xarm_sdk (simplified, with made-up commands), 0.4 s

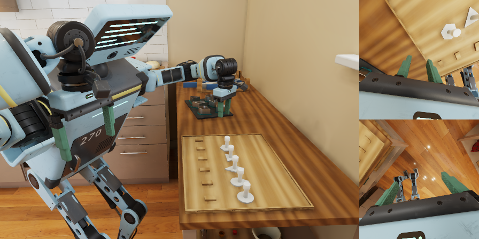R 378 -261 296, 0 0 -100, 0 -100 0, 110. L 436 422 124, 0 1 -100, -26 -96 -1, 39. Base. Camera 784 -570 549, -46 79 -40, 87 50 -2
right.set_servo_cartesian([378.1, -261.0, 296.0, -180.0, 0.0, -0.1])
right.set_gripper_position(850)
left.set_servo_cartesian([436.4, 422.0, 123.9, -179.6, 0.0, -15.2])
left.set_gripper_position(302)
base.move(0.0, 0.0, 0.0)

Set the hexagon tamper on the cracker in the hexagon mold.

right.set_servo_cartesian([378.2, -260.9, 295.7, -179.9, 0.0, -0.1])
left.set_servo_cartesian([480.6, 337.6, 113.1, -179.6, 0.1, -18.9])
base.move(0.2, -0.1, 0.0)
